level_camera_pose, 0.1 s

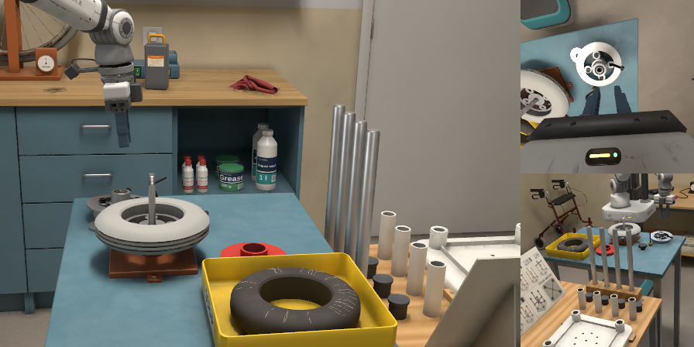R -262 373 1377, 9 100 1, -10 0 100, 26. Base. Camera 534, 1 30 95, 100 -4 0
R434593594509600501490500600026 B500500500

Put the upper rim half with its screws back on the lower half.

R434597599511599496536500593026
